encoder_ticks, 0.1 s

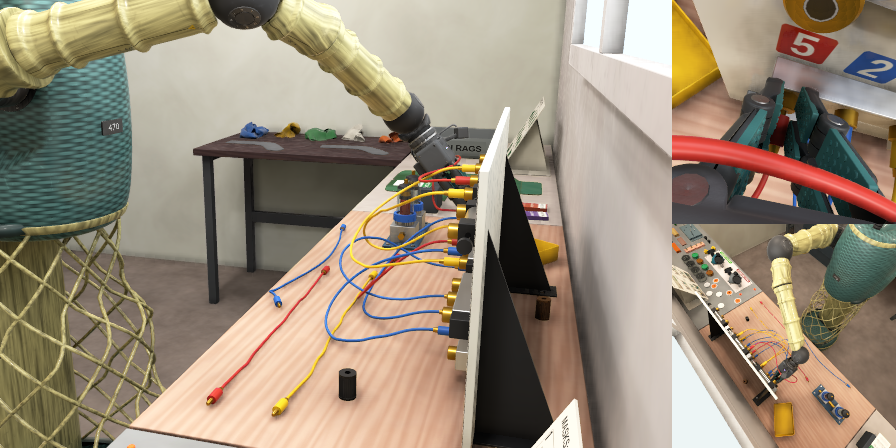R joints 107 -7 56 78 71 54 -85, 862 288 188, 63 6 -77, 8 -100 0, 13. Torso joints 711. Camera 1089 -1113 527, -34 90 -27, 94 35 0
3263,1963,2690,2940,2851,2666,1078,13,711

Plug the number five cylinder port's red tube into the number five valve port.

3256,1959,2685,2916,2843,2656,1071,0,711
